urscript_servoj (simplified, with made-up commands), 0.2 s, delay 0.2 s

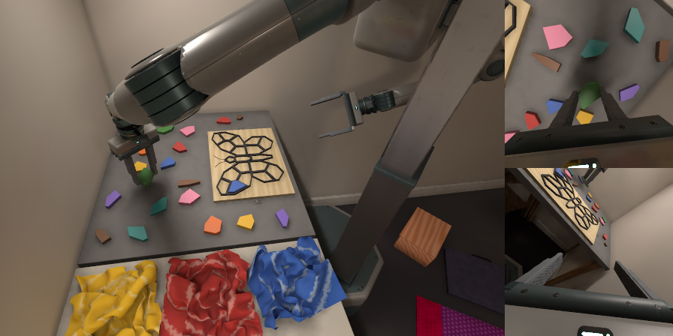R joints -46 23 -25 116 118 -1 12, 233 -85 57, 74 54 -41, 65 -39 66, 128. L joints 41 64 -72 81 73 -60 15, 506 556 41, 1 0 -100, 4 100 0, 53. Torso joints 927. Base. Camera -126 853 691, 42 -59 -69, -78 -62 5
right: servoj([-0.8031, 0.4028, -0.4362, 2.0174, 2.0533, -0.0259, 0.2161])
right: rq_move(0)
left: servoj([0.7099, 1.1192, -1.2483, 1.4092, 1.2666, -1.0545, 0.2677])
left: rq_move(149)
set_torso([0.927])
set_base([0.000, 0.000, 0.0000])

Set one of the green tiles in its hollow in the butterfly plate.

right: servoj([-0.8019, 0.4055, -0.4392, 2.0187, 2.0539, -0.0217, 0.2172])
left: servoj([0.6867, 1.1261, -1.2898, 1.7251, 1.1103, -1.1129, 0.5726])
left: rq_move(163)
set_base([0.000, 0.000, -0.0003])
